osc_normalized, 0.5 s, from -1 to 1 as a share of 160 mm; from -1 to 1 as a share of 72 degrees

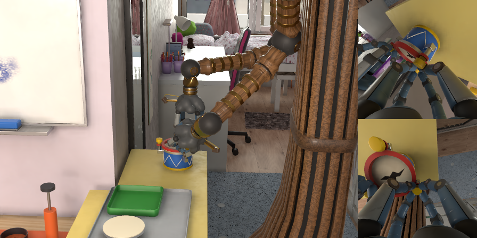R 390 -154 113, 0 0 -100, -78 -62 0, 20, tips 0 -20 177, 19 0 176, 1 19 177, -20 0 177. L 424 -26 119, 48 -68 -56, -32 46 -83, 11, tips 0 15 178, 16 0 179, 0 -16 179, -16 0 179. Camera 209 1738 829, 11 -94 -32, -99 -12 0

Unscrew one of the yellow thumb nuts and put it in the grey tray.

[-0.017, 0.001, 0.001, -0.002, -0.001, 0.016, 0.95, 0.000, 0.000, 0.000, 0.000, 0.000, 0.000, 0.000, 0.000, 0.000, -0.005, 0.001, 0.006, -0.017, 0.002, -0.004, 0.000, 0.000, 0.000, 0.78, 0.000, 0.000, 0.000, 0.000, 0.000, 0.000, 0.000, 0.000, 0.000, 0.000, 0.000, 0.000]
